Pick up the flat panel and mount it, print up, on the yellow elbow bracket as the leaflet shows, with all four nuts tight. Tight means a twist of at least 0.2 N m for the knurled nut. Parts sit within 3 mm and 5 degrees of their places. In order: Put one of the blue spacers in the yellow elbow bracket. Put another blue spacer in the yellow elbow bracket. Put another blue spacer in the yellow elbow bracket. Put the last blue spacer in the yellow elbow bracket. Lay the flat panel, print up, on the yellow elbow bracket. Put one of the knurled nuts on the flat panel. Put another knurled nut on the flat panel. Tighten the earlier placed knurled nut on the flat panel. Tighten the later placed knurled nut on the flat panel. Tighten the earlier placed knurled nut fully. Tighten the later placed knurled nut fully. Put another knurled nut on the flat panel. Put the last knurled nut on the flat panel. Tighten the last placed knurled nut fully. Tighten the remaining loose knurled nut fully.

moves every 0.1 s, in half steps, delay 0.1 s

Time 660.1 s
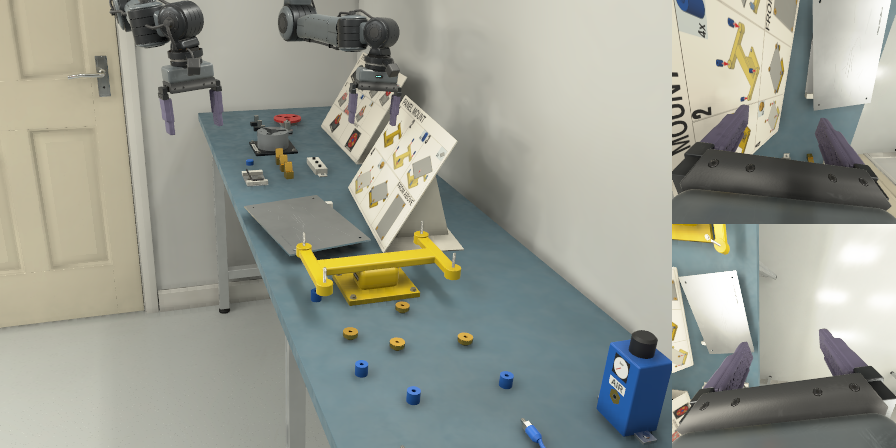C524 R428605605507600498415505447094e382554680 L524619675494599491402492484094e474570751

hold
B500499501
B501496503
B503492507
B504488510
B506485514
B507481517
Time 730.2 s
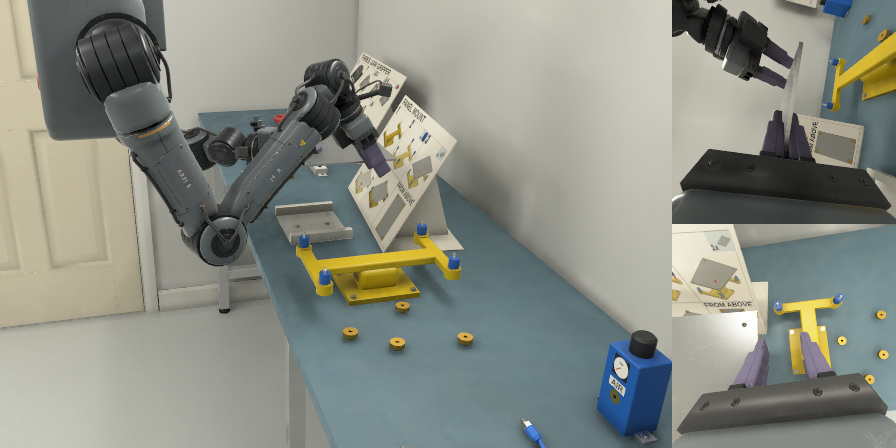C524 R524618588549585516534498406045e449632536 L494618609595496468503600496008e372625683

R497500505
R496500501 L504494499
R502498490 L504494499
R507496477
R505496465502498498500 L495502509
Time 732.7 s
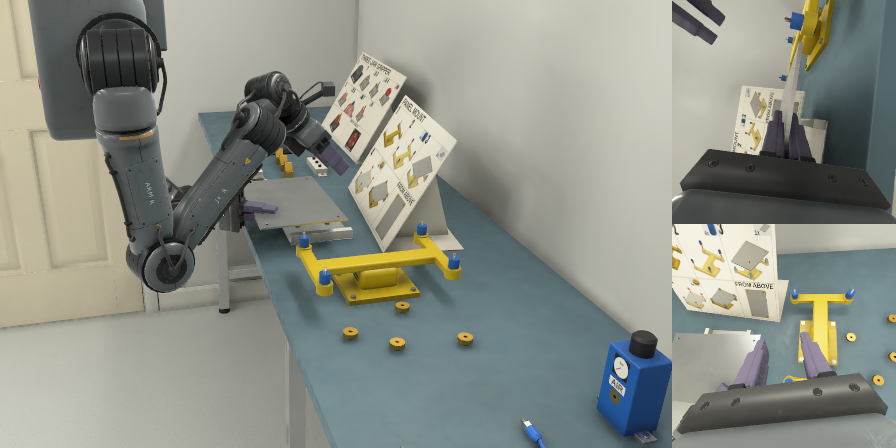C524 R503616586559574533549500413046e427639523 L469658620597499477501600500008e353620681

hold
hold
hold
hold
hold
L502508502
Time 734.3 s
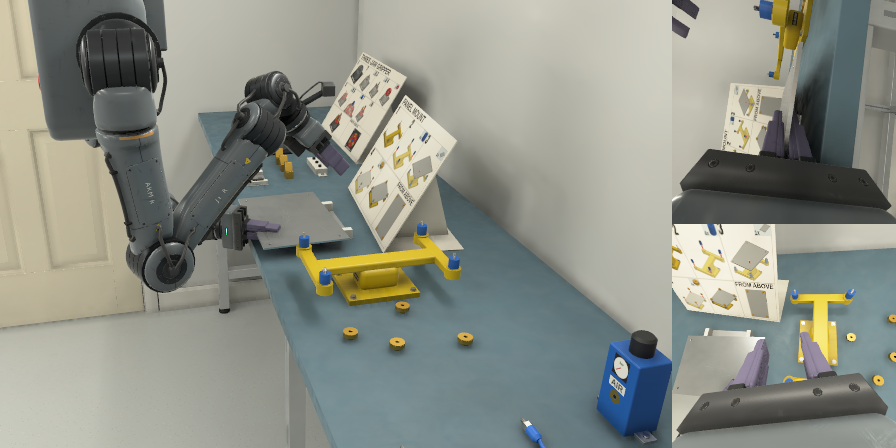C524 R503616586559574533549500413046e427639523 L470670620597500478500600501008e356624676

L502500502
hold
hold
L500500500498500502512
hold
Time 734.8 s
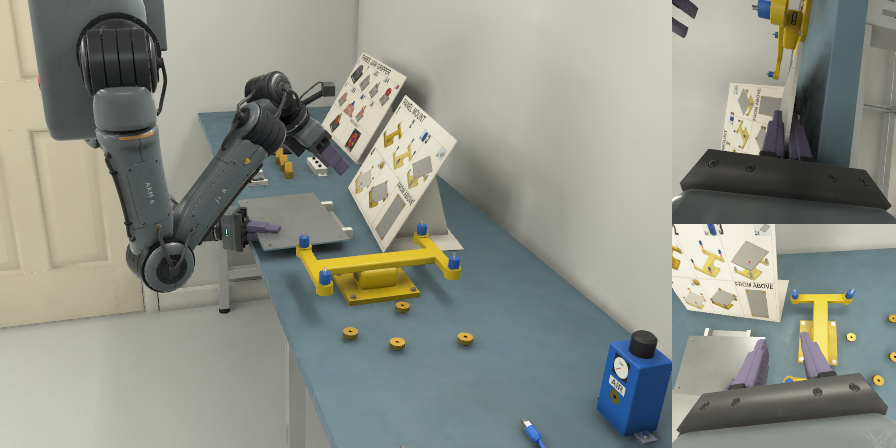C524 R503616586559574533549500413046e427639523 L470670620597500478500600500008e356624675

hold
L500500500502500498500
L500500500
hold
hold
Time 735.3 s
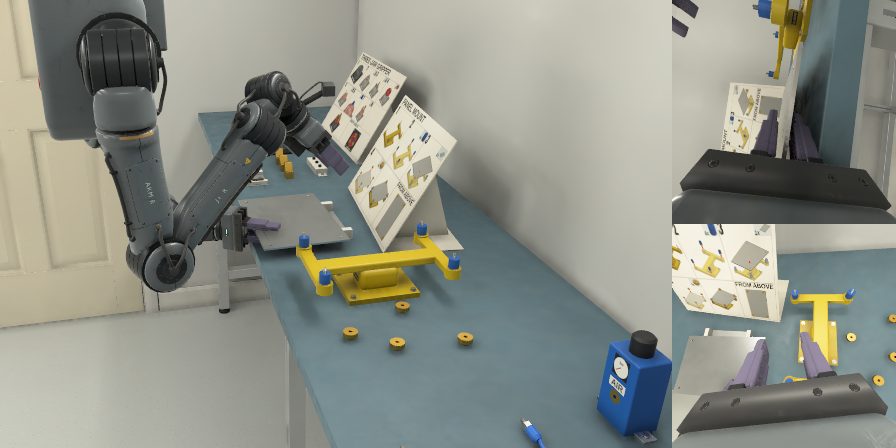C524 R503616586559574533549500413046e427639523 L470670620597499478501600501020e356624675

L493498505500498500500
L487496510500494500500
L489498518502486500500
L492500526500478498500
L492500529500470498500
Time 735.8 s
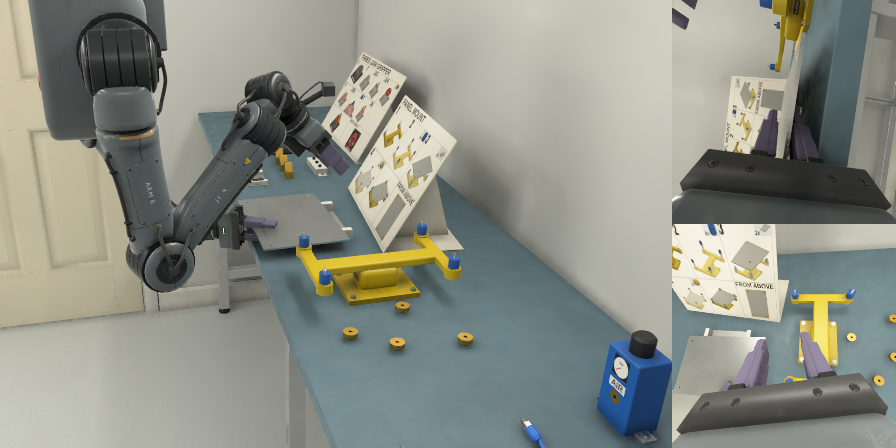C524 R503616586559574533549500413046e427639523 L468670624599499485501600501020e353624674

L491500536500466500500
L490500538500466500500
L488498538500466500500
L489498536500468500500
L491500532500470498500e497512456
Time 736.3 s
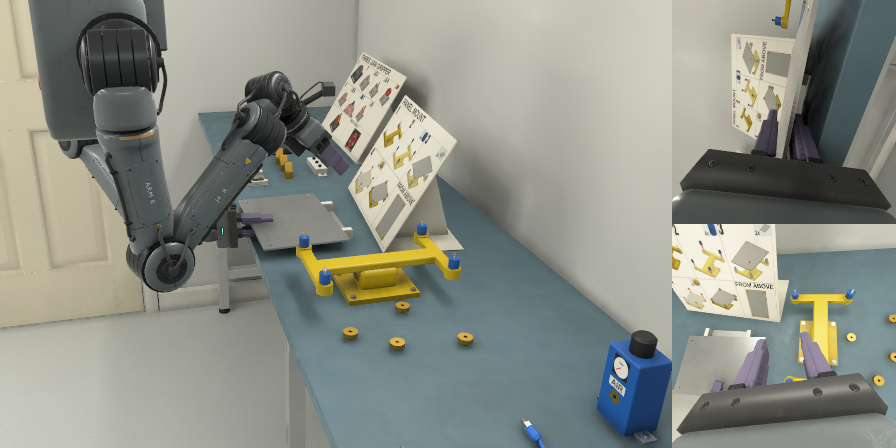C524 R503616586559574533549500413046e427639523 L465670633599499517501600501020e348627661

L491500524498478500500
L494500515500486500500
L497500509500492500500
hold
hold
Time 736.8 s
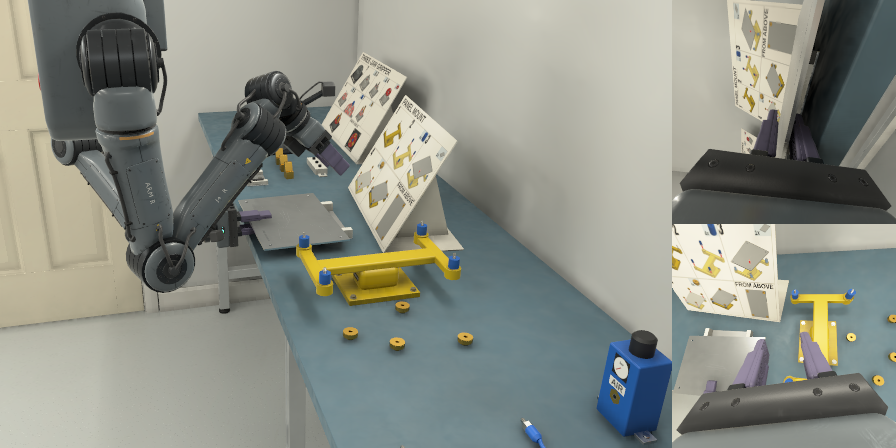C524 R503616586559574533549500413046e427639523 L464670638595499531501600501020e347629653

hold
L500500500500500500479
hold
hold
hold
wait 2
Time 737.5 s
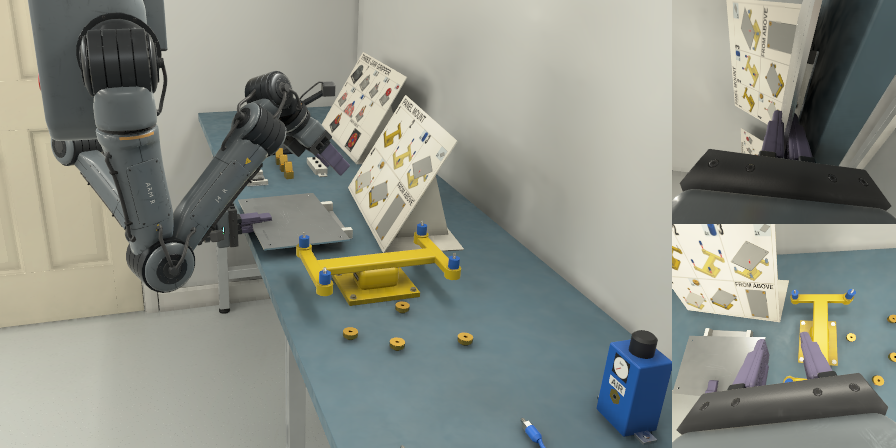C524 R503616586559574533549500413046e427639523 L464670638595499531500600501008e347629653

hold
hold
L500488502501500496500
L500474502503500491500
L502460500502500490500
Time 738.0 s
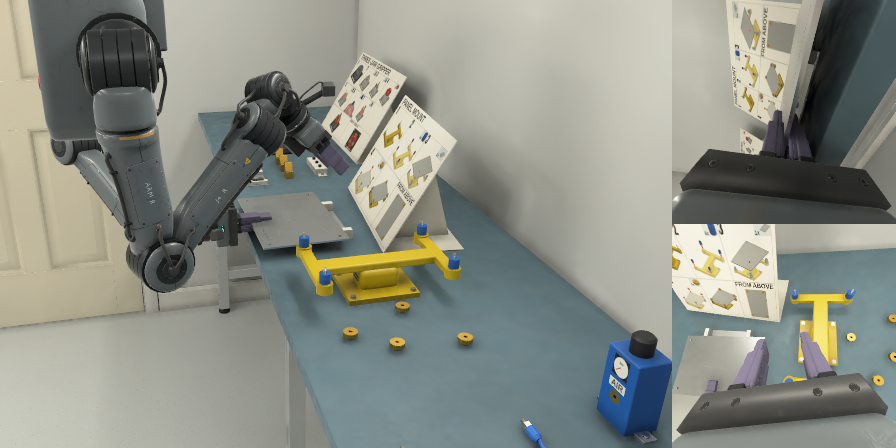C524 R503616586559574533549500413046e427639523 L464668638595498531502600501008e346629654

L502452498503498491500
L502446498501498492500
L503438493501500494500
L506432489501504496500
L511432480501508496500
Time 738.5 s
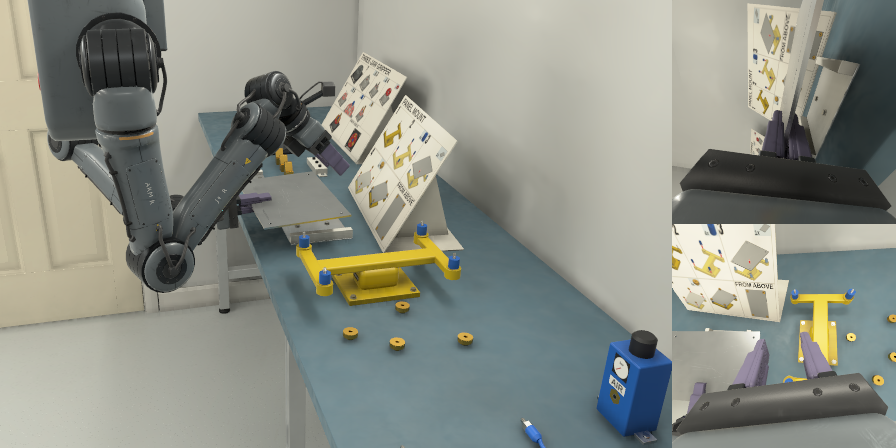C524 R503616586559574533549500413046e427639523 L464655637595496532504600501008e344627655

L520446469501514496500e512498526
L532470455501524494500
L538486446501530494500
L540492441501532496500
L539494439499534496500
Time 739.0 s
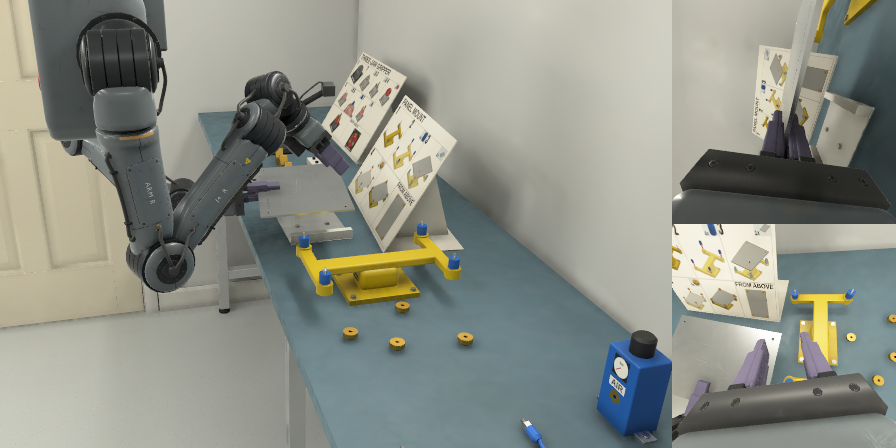C524 R503616586559574533549500413046e427639523 L473645623600495508505600501008e350627665

L539494439499536496500
L539494439501534496500
L537492440499534496500
L538492442500534498500e555502530
L536494446500534498500e559502529
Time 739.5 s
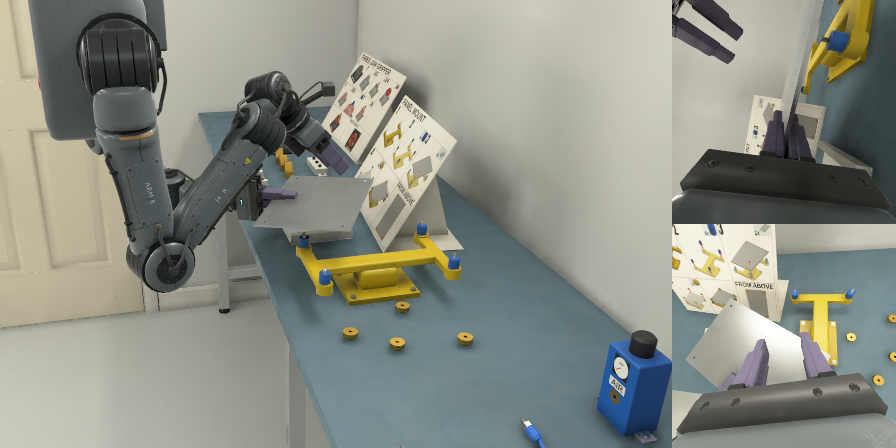C524 R503616586559574533549500413046e427639523 L483644606596495474505600499008e363627674

L537494448499534496500
L535496450499534496500
L534496456497534496500
L531496463497534496500
L529496467497534496500
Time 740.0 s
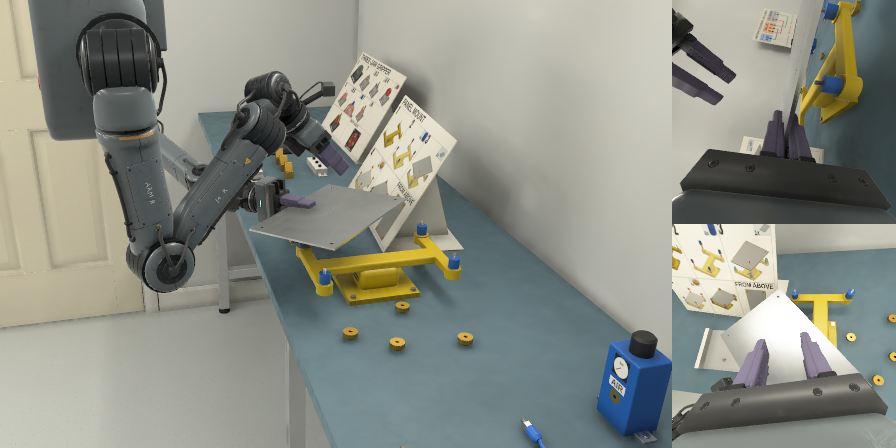C524 R503616586559574533549500413046e427639523 L492644593582495442505600498008e379627681

L530498469498534498500
L530498471498532498500
L529496475497532496500
L527496476498534498500
L527498476500534498500
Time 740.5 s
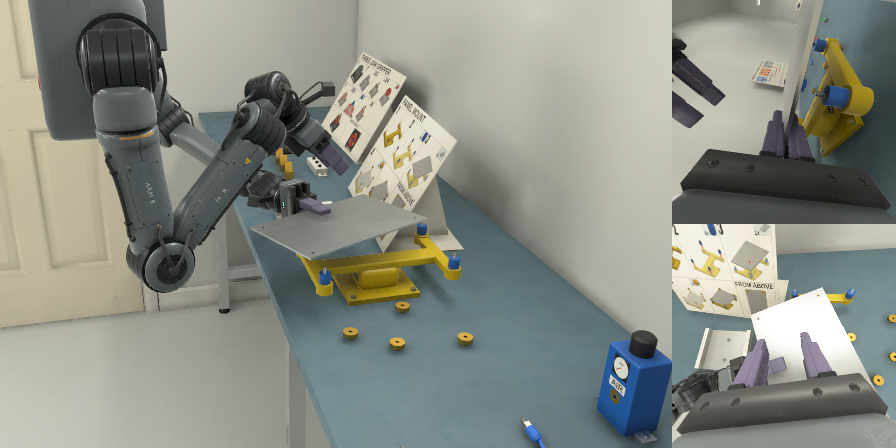C524 R503616586559574533549500413046e427639523 L498645586560495420504600496008e394625683

L531498479500530498500
L536498484498526498500
L543500491498522498500
L552500498498516498500
L557500503498512498500
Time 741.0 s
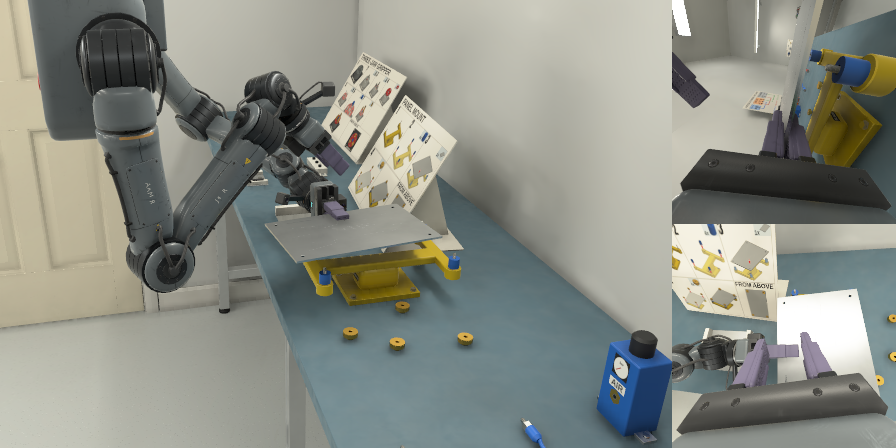C524 R503616586559574533549500413046e427639523 L509645582534496406503600497008e420618680

L555502506496508501500
L547502505498506500500
L533502503498504498500
L521500503
hold
